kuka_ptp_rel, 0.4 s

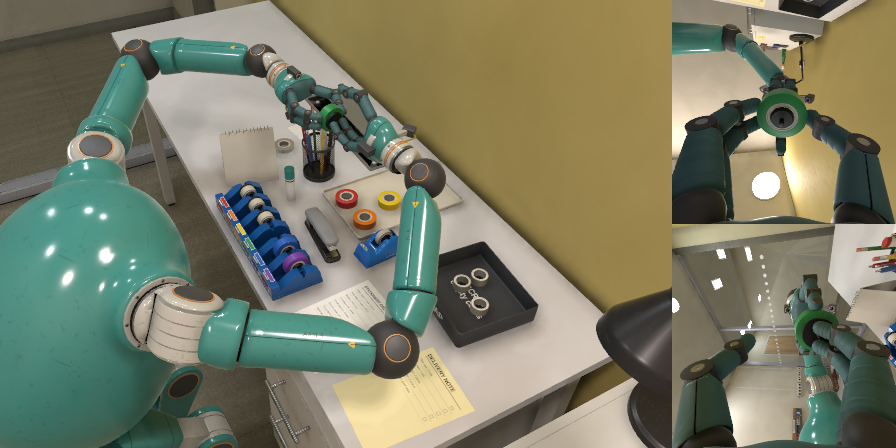R joints 94 56 -26 94 -35 50 -52, 541 1 331, -10 99 11, -3 11 -99, 64, tips 0 -41 146, 12 40 147, -12 40 146. L joints 116 85 -67 108 -7 34 20, 536 45 295, 12 -99 -10, 99 13 -2, 44, tips 0 30 145, 12 -32 146, -12 -31 146. Torso joints 273. Base. Camera -22 -874 985, 39 62 -68, 85 -53 0

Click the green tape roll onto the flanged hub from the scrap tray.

R: PTP_REL {A1 2.01, A2 -0.73, A3 -2.64, A4 0.41, A5 -0.07, A6 -2.58, A7 0.07}
R: GRIP(64.2)
L: PTP_REL {A1 0.10, A2 0.00, A3 -0.03, A4 -0.02, A5 -0.03, A6 0.01, A7 0.08}
L: GRIP(29.3)
